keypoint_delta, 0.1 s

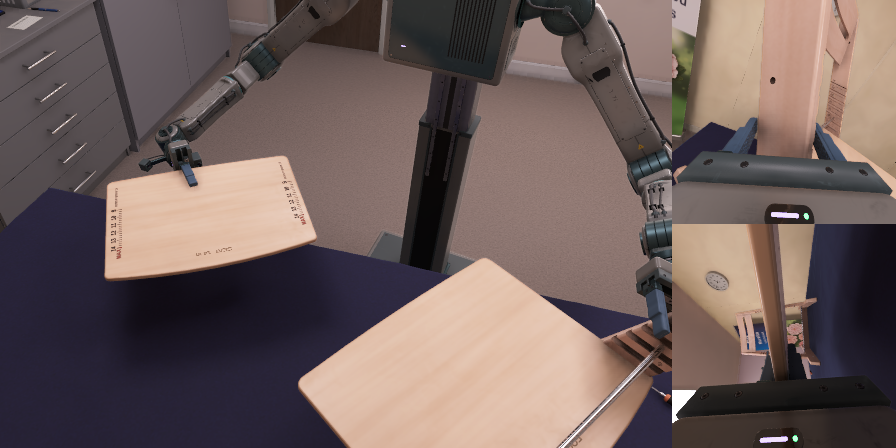R -324 845 1056, 44 -1 -90, 2 100 0, 10. L 511 639 469, -28 3 -96, -90 -35 25, 75. Camera 1067, 2 67 74, 100 -2 0

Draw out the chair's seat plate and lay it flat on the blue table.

R493548560473501490474482488 L500499501508504497489498502
